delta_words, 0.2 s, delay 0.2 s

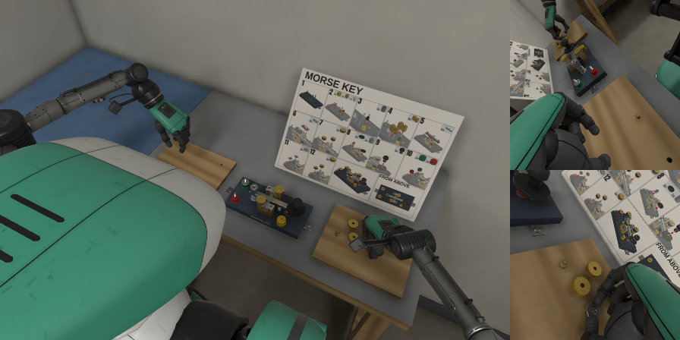R 291 828 448, 0 100 0, -5 0 100, 7, tips 18 31 106, 18 61 108, 6 45 65, -10 42 58, -22 41 52. L -223 756 721, -1 100 0, -87 0 50, 15, tips 15 -25 124, 15 -68 126, 6 -43 74, -10 -40 66, -21 -39 59. Base. Camera 849, 0 77 64, 100 -1 0

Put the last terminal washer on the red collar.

R up 4 close 7t500502499i501496498m500499501r500500500l500500500 L right 0 close 1t500500500i500500500m500500500r500500499l500500500 B500500500
